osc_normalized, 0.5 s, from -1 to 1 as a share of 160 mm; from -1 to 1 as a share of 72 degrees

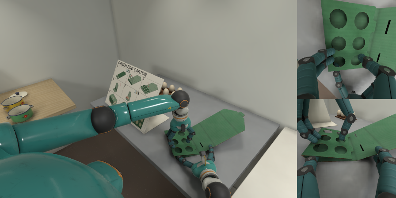R 528 -177 22, 84 44 -31, 50 -86 13, 126, tips 0 -75 145, 12 74 147, -12 73 146. L 552 -106 42, 4 -4 -100, 56 -83 5, 54, tips 0 36 145, 12 -34 146, -12 -37 146. Base. Camera -14 -229 644, 76 36 -54, 40 -92 -6

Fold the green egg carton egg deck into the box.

[0.000, 0.000, 0.000, 0.000, 0.000, 0.000, -1.00, 0.000, 0.000, 0.000, 0.000, 0.000, 0.000, 0.000, 0.000, 0.000, -0.005, 0.002, 0.043, 0.011, 0.011, -0.001, 0.11, 0.000, 0.000, 0.000, 0.000, -0.009, 0.001, 0.000, 0.010, 0.003, 0.000, 0.000, 0.000]
